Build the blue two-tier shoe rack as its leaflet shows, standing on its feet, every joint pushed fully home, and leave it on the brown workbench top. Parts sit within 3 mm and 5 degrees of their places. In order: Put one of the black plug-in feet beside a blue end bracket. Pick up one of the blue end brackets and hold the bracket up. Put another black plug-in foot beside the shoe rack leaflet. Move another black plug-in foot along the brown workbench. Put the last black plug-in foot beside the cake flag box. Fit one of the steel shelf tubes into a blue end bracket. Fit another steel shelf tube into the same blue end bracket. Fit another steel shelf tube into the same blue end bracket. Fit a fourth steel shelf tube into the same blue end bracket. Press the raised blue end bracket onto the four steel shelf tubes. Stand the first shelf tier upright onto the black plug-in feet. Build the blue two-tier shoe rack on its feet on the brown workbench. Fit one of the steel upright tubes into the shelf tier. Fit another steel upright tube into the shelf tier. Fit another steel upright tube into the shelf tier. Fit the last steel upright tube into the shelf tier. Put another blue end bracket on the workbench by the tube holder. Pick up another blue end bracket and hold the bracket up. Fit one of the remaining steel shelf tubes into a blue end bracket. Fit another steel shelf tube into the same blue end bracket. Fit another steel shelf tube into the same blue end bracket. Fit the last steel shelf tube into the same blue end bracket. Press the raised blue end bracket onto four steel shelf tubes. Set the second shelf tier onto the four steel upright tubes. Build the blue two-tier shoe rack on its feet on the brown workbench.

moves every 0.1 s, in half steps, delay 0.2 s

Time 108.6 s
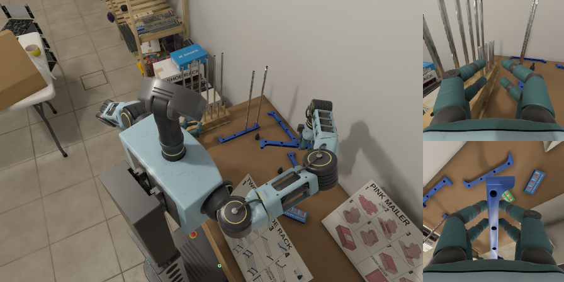C554 R594755427499600500487500401014t519485631i519515631m481515631r481485631e574684355 L471792489569499573573498431025t519521631i519480631m481480631r481520631e392729450

L447502569502470504500
L480500565
L504500555501490502500
L513498540
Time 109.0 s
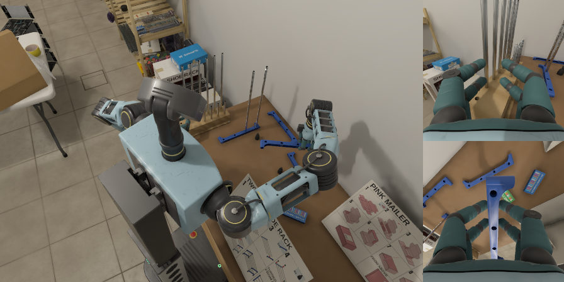C554 R595755427499600500487500401014t519485631i519515631m481515631r481485631e574684355 L462793499557500582582500443025t519521631i519480631m481480631r481520631e391728451

L516498526
hold
L504498505
hold
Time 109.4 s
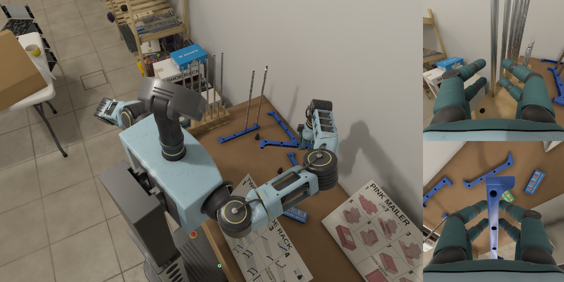C554 R595755427499600500487500401014t519485631i519515631m481515631r481485631e574684355 L464793505556500583583500444025t519521631i519480631m481480631r481520631e392729451

hold
Lt500495500i500506500m500506500r500496500
hold
Lt500495500i500506500m500506500r500496500
L499498498t499495500i500506500m500506500r500496500
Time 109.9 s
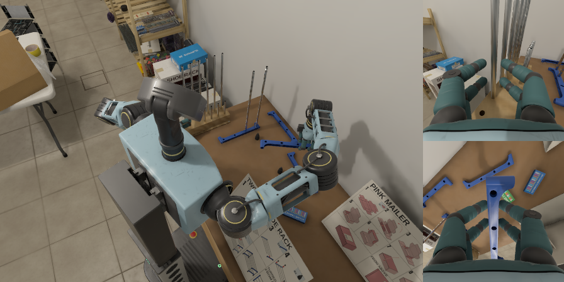C554 R595755427499600500487500401014t519485631i519515631m481515631r481485631e574684355 L464793505556500583583500444016t519516631i519484631m481484631r481517631e392729451

Lt499495500i500506500m500506500r500496500
Lt500495500i500506500m500506500r500496500
Lt500499500i500506500m500506500r500496501
Li500501499m500501499r500496500
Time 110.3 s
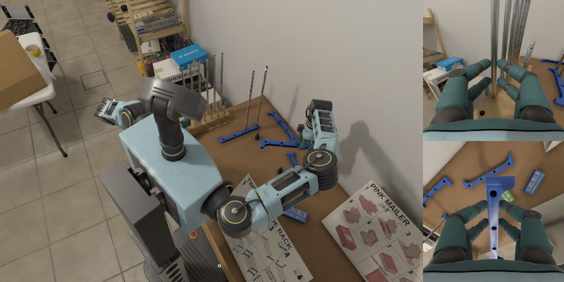C554 R595755427499600500487500401014t519485631i519515631m481515631r481485631e574684355 L464793505556500583583500444007t518512631i519489632m481489632r481513631e392729451

Lt500496498i500506497m500506497r500496498
Lt500490496i500513494m500513494r500489495
Lt500486494i500520490m500520490r500483491
Lt500486494i500521489m500521489r500482491
